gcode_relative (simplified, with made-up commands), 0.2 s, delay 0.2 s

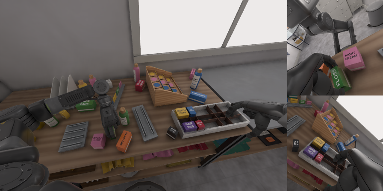R 413 -221 214, 0 1 -100, 86 50 0, 70, tips 15 4 125, 24 89 126, 6 89 125, -10 40 66, -22 39 60. L 308 294 56, 0 0 -100, 77 64 0, 58, tips 15 -11 124, 23 -84 125, 6 -84 125, -10 -41 63, -21 -39 57. Base. Head 20 40. Camera 103 29 560, 68 26 -69, 33 -94 -2

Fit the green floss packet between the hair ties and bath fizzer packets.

T2 G91 G1 X1.6 Y-4.2 Z29.9 A0.0 B-0.1 C4.7 S42.1
T2 M100 (ring) 0.0 0.0 -1.8
